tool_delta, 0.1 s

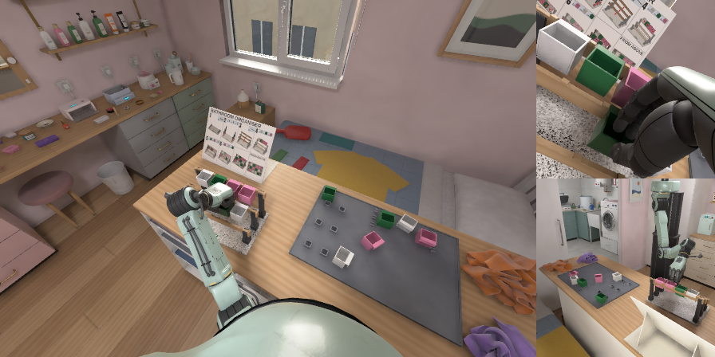R -187 685 492, 0 99 10, 49 -9 87, 15, tips 19 39 148, 30 73 150, 8 75 150, -13 49 78. Base. Camera 845, 0 73 68, 100 0 0

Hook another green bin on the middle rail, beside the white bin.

R477492466500500500499t500500500i500500500m500498500r500500501
